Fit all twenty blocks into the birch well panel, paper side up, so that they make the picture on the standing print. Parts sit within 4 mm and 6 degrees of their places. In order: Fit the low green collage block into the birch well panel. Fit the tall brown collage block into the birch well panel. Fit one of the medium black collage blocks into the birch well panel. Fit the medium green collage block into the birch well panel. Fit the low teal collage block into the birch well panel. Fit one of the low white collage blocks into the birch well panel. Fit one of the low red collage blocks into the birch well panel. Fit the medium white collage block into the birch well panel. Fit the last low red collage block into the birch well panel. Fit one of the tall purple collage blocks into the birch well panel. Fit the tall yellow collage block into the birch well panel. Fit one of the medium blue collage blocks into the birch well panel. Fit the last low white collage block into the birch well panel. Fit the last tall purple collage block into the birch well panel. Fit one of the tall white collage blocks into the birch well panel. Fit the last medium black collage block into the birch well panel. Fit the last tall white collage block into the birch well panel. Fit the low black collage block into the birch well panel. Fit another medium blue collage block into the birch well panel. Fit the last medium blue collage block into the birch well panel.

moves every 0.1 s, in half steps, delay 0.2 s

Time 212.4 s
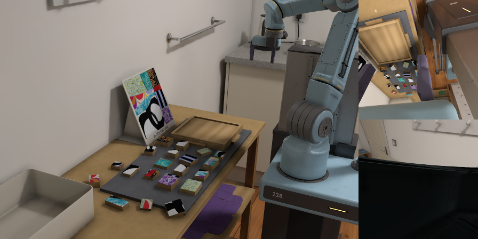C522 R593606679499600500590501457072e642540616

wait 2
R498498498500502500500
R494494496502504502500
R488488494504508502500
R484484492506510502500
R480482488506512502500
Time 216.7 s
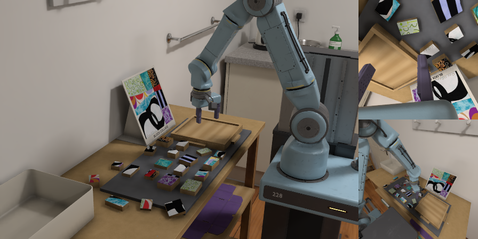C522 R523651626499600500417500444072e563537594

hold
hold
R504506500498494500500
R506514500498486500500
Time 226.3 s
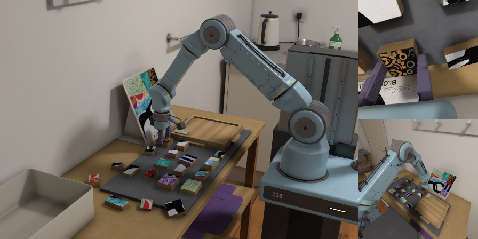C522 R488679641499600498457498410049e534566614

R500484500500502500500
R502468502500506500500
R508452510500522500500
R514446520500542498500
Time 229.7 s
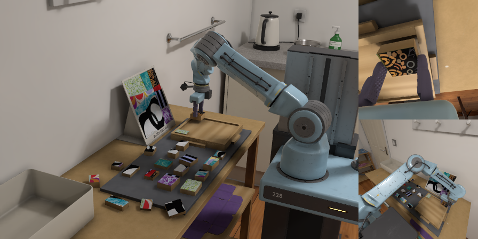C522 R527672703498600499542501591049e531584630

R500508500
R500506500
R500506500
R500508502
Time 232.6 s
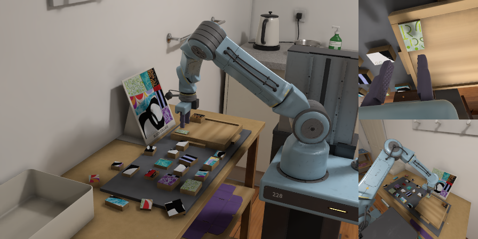C522 R510667658499600499539501592039e524570595

R417500403
R409500407498496500500
R405502413498496500500
R399502421
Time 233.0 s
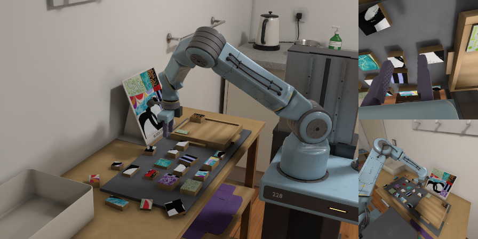C522 R494667635500600499537501593039e522570575

R395500425500496500500
R393502427500496502500
R395506431500496502500
R407518441
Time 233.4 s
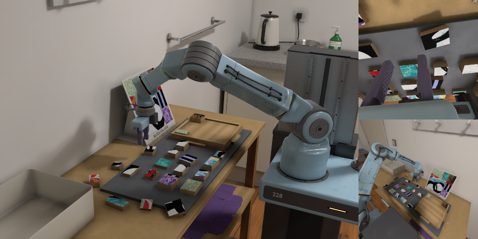C522 R469667616500600498534502594039e517581561

R430540455
R458552474
R480546490
R494530498
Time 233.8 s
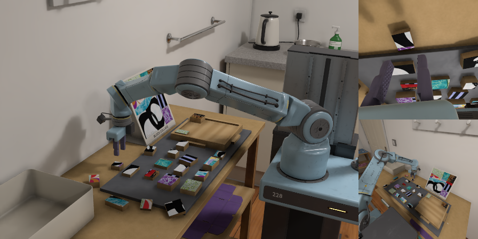C522 R453675605500600498533502594039e512593559

hold
hold
R500500502
hold
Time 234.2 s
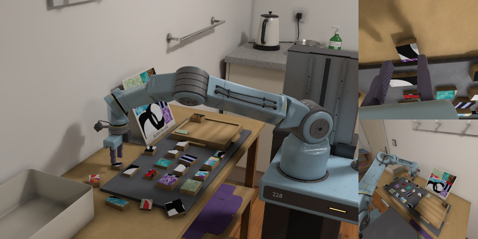C522 R452679605500600498533502594039e512595559

hold
R500512502
R500524504
R500528502
R500522500
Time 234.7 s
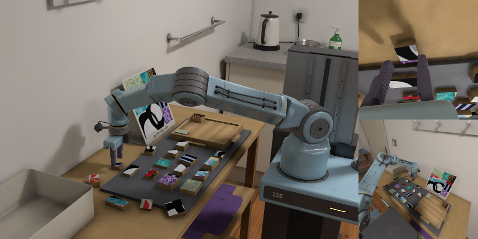C522 R452681605500600498533502594039e511597560

R500512500
R500504500500500500490
hold
hold
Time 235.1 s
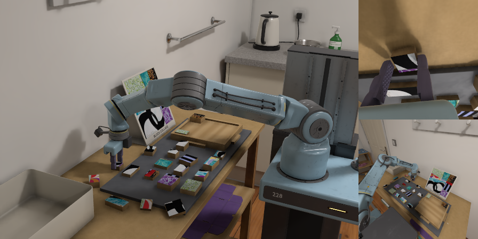C522 R452684606500600498533502594039e510599560

R500500500500500500493
hold
hold
R500498500
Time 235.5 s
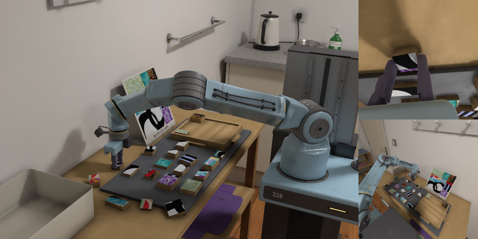C522 R452684605500600498533502594032e510599560

R500484502
R500466502
R506444504500498500500
R518432512500492498500
R552442536500480498500
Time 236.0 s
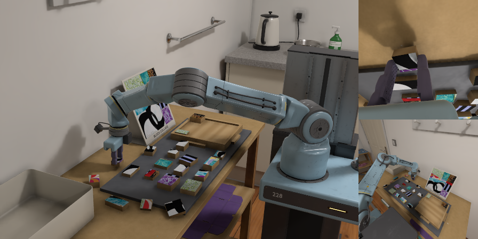C522 R453677606500600498532502595032e512594560

R583466559500468500500
R601486567498460500500
R605496569500454500500e532428554
R605500571500452500500
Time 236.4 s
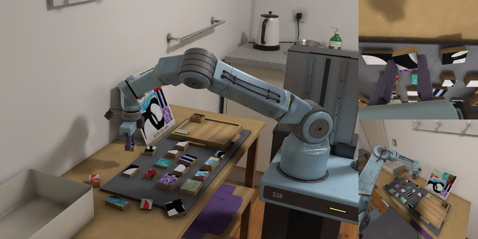C522 R468669617499600498511502599032e518579565

R605498571500450498500
R607500571500450498500
R605500569500452500500
R605500571500452500500
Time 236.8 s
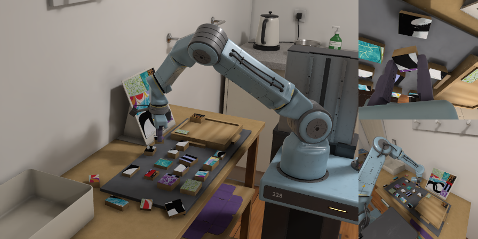C522 R491668632499600498474501597032e525566579

R603500569500452500500
R603500569500452498500
R605498569500452498500
R605498569500452500500
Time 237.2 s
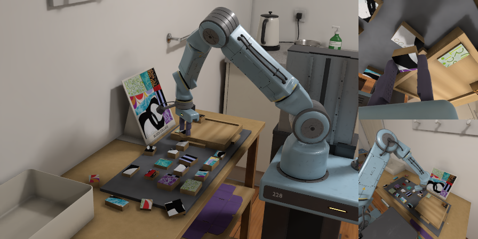C522 R513668648499600499441501581032e535557596

R605500569500452500500
R603500569500454500500
R601502565500460500500
R590506555500474498500
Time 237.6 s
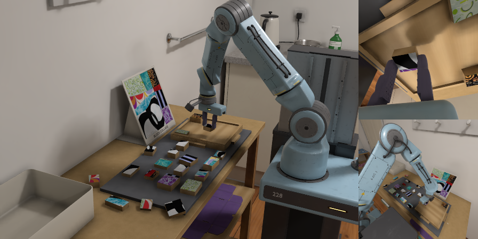C522 R533668661499600499419500558032e545553610

R570512543500486498500
R544518528
R526520516
R508514506
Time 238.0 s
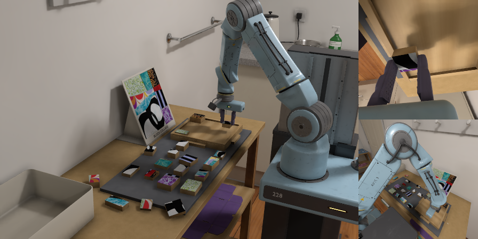C522 R551670673499600499410500543032e556553626

hold
hold
hold
R500502500
R500506498500500502500
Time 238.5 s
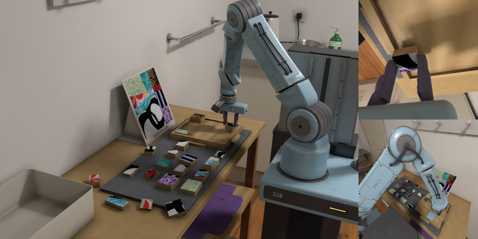C522 R553672674499600499410500543032e556554627

R500508498
R500506500
R500506502
R500506500
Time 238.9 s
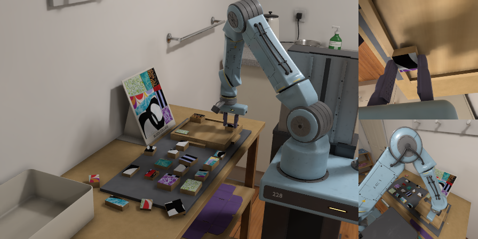C522 R552674673498600499410499543032e556555628

R500506500
R500508500
R502508500
R502506498
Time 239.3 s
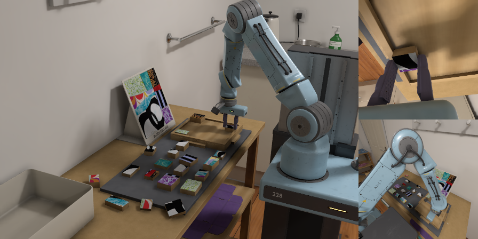C522 R552675673498600499410499543032e556555629

R500504498
hold
hold
R500502500500500500510
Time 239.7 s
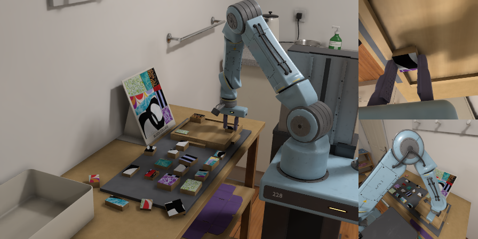C522 R553676673499600499410499543032e556556630

R500502500500500500506
hold
hold
R498498500
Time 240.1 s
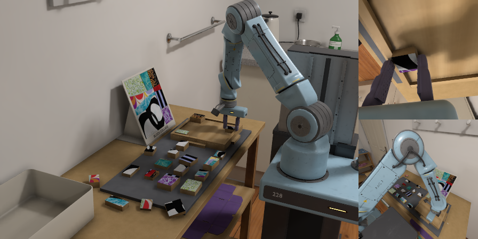C522 R553676673499600499410499543038e556556630

R496496502
R498486502
R500472500
R494466482500504500500
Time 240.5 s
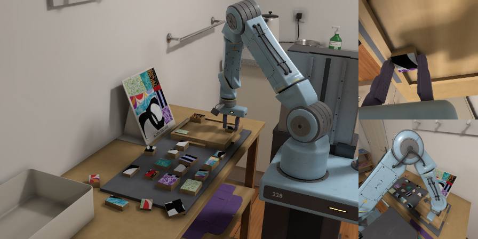C522 R552675674499600499410499543038e556555629

R482470454500510500500
R473480422500522500533
R467490400500538500500e485474428
R461496388498550500500
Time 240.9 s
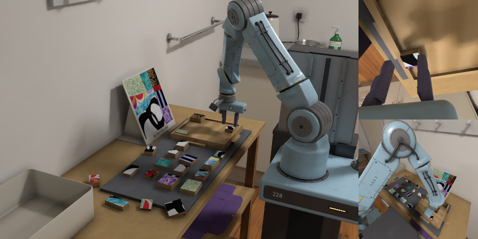C522 R549668664499600499414499551038e555550619

R461500386498556500500
R461500386500556500500
R463500386500556498500
R463500386500556498500
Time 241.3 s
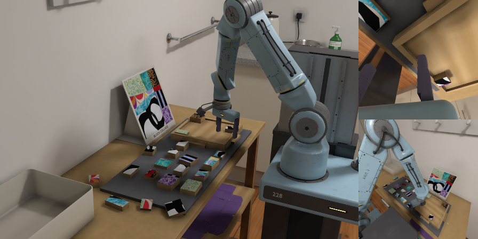C522 R541668639499600499441500580071e550546600

R463502390500554500500
R463500390498554500500
R463500392498552500500e497502400
R461500392500552500500e503506396
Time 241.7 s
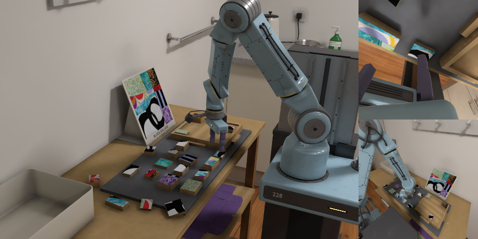C522 R533668615500600499479501598071e546546577

R463500392500554500500e507512390
R461502390500554500500e511516386
R461502390500548500500e517520390
R463506398500540500500
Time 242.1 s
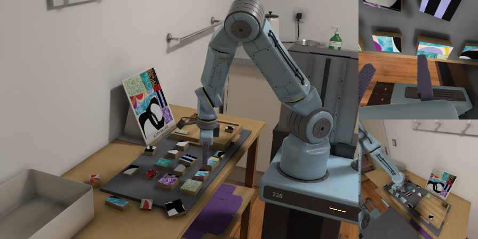C522 R525668591500600499519501598071e547548554

R471518416500524500500
R479528442500510500500
R488532468
R494526488
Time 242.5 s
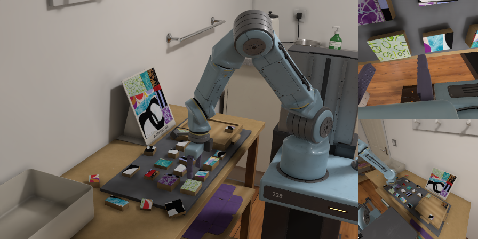C522 R519671573501600499538501593071e549553538

R498512498
hold
R500500500
hold
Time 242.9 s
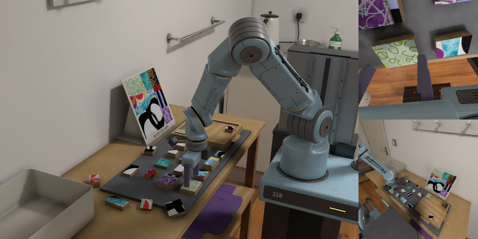C522 R518675571501600499538501592071e547557535

hold
R500512502500502502500
R500524502
R500524502
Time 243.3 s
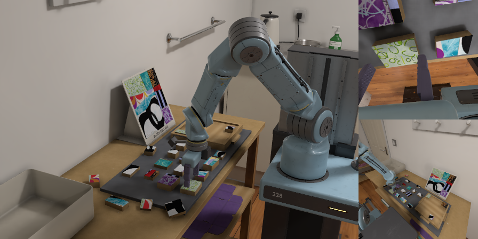C522 R518676571500600498539501592071e546557535

R500516500
R500510500
R500504500500500500492
hold
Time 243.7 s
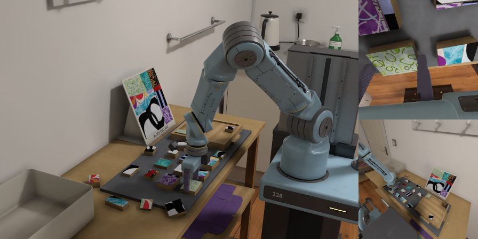C522 R518680571500600499539501592071e543560535

hold
R498500500500500500493
hold
hold
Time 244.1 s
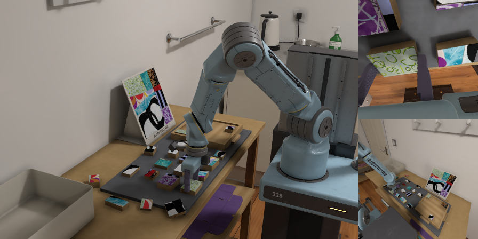C522 R518680571500600499539501592067e543560535

R500498500
R500484500
R500466502500496500500
R502448514500482500500
R500440530500466500500
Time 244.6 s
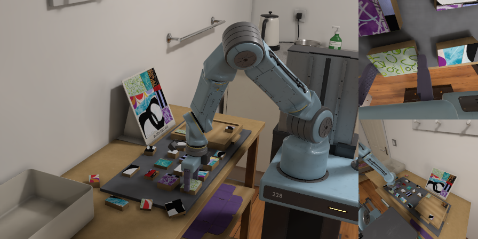C522 R518679571500600499539501592066e544559535

R496454554500444500500
R493476572500426500500
R491490582500418500500e483478596
R493496582500418500500e483486596
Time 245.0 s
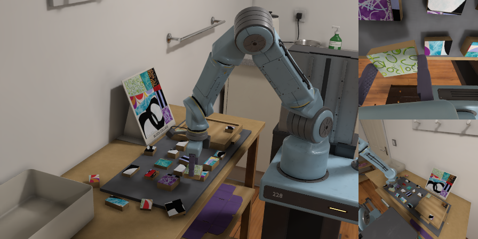C522 R517667580499600499506501600066e549549548

R493500582500418500500e483492592
R493500580500418500500e487494586
R493500580500418500500e491496584
R493500580502418500500e495500582
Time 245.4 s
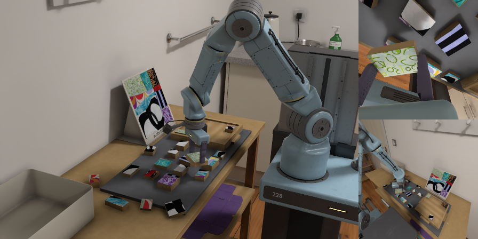C522 R516667597499600498446501584066e545546568

R493498582502416500500
R493498580500418500500
R493500578500420500500
R493500582500418500500
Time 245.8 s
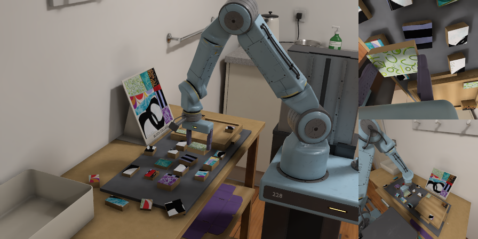C522 R514666613500600499410500543066e545546582

R493500582500416500500
R493500580500416500500
R493500580500418502500
R493498582502418502500
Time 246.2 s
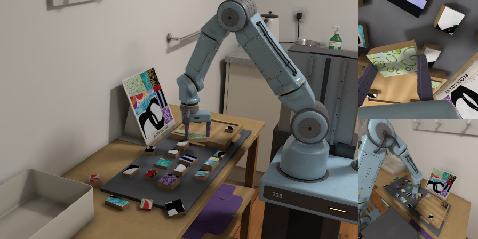C522 R512666633500600498403499475066e546549602

R495500584502418500500
R493502582500424500500
R495506582500442500500
R495512576500462500500
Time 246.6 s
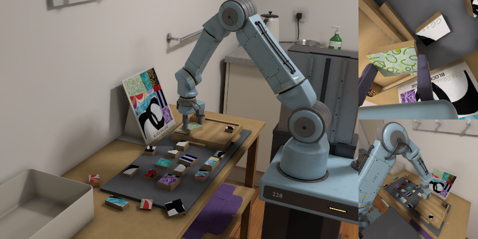C522 R511666649499600499430499428066e549552614

R496518552502480500500
R498520528
R500512510
hold
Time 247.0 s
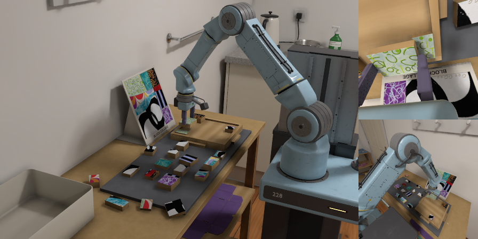C522 R510669665500600498457498410066e549559626

hold
hold
R500502500
R500506500
R500508500
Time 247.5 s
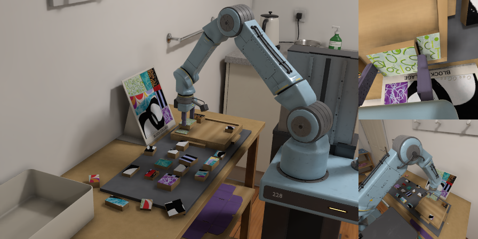C522 R510670665499600499457499410066e549559627

R500508500
R500508500
R500508500
R500506500
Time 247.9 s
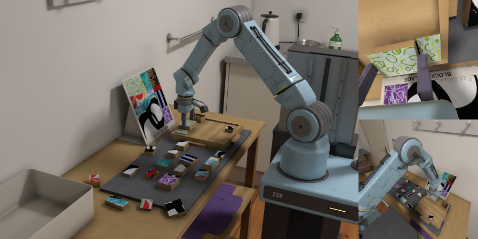C522 R510672665499600499457499410066e548560627

R500506500
R500508500
R498510498
R496508498
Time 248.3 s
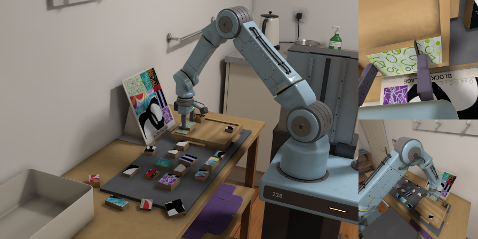C522 R510674666499600499457499410066e548561628

R496506498
hold
hold
R500502500498500500510
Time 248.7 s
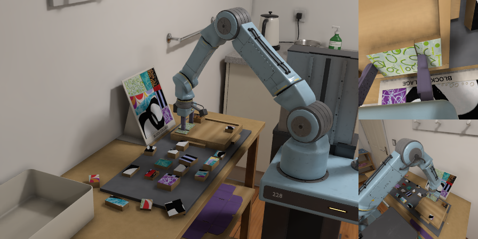C522 R509675665499600499457499410066e547562628

hold
R500502500500500500500
hold
hold
